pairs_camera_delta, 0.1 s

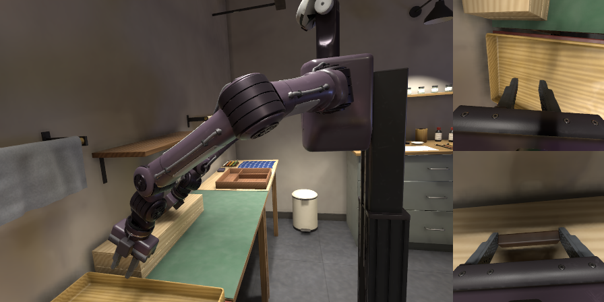R -283 256 1080, -68 66 31, 26 -18 95, 100. L -272 306 673, -41 87 28, 87 46 -16, 34. Base. Camera 519, -7 -98 -17

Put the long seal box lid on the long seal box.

R: position x=+1 y=+5 z=+0 rotation rx=-0.4 ry=+0.1 rz=-0.6 grip=+10 | L: position x=-1 y=+1 z=+0 rotation rx=-0.1 ry=+0.0 rz=-0.1 | base forward=+0 left=+0 turn_left=+0.0
